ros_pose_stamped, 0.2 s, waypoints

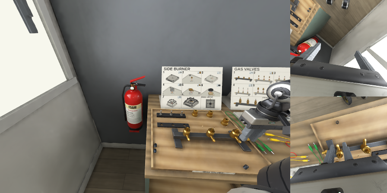R 152 -523 115, 0 -1 -100, 52 85 0, 25. L 455 101 476, 0 0 -100, 0 100 0, 110. Base. Head -29 32. Camera 119 -43 464, 75 -41 -52, -48 -88 0
right_pose: {position: {x: 0.1517, y: -0.5230, z: 0.1150}, orientation: {x: 0.271, y: 0.963, z: -0.002, w: 0.003}}
right_gripper: {position: 0.0253}
left_pose: {position: {x: 0.4548, y: 0.1006, z: 0.4764}, orientation: {x: 0.000, y: -1.000, z: 0.000, w: 0.000}}
left_gripper: {position: 0.1100}
base: {forward: 0.0000, left: 0.0000, turn_left: 0.000}
head: {pan: -0.501, tilt: 0.551}

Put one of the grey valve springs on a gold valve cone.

right_pose: {position: {x: 0.1200, y: -0.4972, z: 0.0887}, orientation: {x: 0.267, y: 0.964, z: -0.002, w: 0.001}}
left_pose: {position: {x: 0.4549, y: 0.1008, z: 0.4765}, orientation: {x: 0.001, y: -1.000, z: 0.001, w: 0.000}}
